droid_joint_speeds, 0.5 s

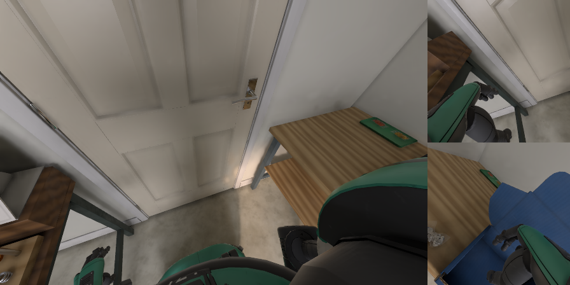R joints 16 2 109 125 13 -87 -33, 4 -641 875, 3 -10 -99, 24 -97 10, 47, tips 14 16 124, 28 79 129, 3 77 125, -10 40 65, -21 39 58. L joints -45 22 -4 114 -38 -27 67, 254 293 646, 17 5 -98, -95 -26 -18, 77, tips 15 -13 124, 21 -106 124, 4 -106 126, -13 -107 121, -21 -38 54. Torso joints 276. Base. Head -20 42. Camera 117 -29 1330, 63 -25 -74, -34 -94 3

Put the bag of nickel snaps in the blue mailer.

[0.20, -0.09, -0.57, 0.16, -0.61, -0.14, 0.39, 0.47, 0.001, 0.002, 0.000, -0.004, -0.001, -0.004, 0.002, -0.002, 0.000, 0.000, 0.000, 0.002, 0.000, 0.000, 0.000, 0.00, 0.00, 0.00, 0.00, 0.00, 0.00, 0.00, 0.19, 0.000, 0.000, 0.000, 0.000, 0.000, 0.000, 0.000, 0.000, 0.000, 0.000, 0.000, 0.000, 0.000, 0.000, 0.000, 0.000, 0.000, 0.000, 0.000, 0.00, 0.00]
